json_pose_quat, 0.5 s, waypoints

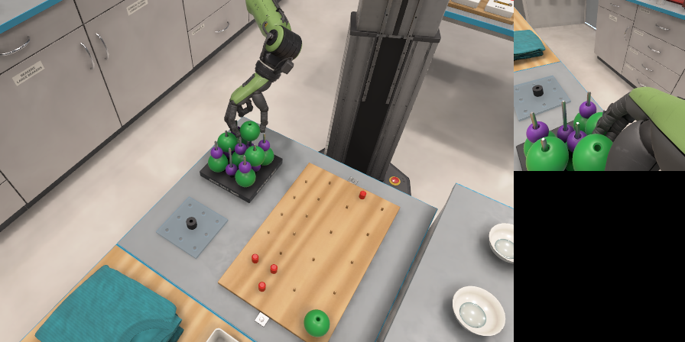R 351 -369 108, 39 18 -90, 25 -96 -9, 45, tips 16 17 124, 24 77 125, 6 77 125, -10 43 56. Base. Camera 1052 -234 843, -61 -10 -79, -16 99 0
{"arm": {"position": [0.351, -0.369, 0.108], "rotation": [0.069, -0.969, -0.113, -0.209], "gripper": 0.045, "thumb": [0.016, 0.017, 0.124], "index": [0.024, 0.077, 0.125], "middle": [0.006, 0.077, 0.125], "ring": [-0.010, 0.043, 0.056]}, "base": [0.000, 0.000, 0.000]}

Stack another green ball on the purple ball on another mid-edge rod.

{"arm": {"rotation": [0.070, -0.969, -0.116, -0.209], "gripper": 0.054, "thumb": [0.015, 0.013, 0.124], "index": [0.024, 0.082, 0.126], "middle": [0.006, 0.081, 0.125]}}
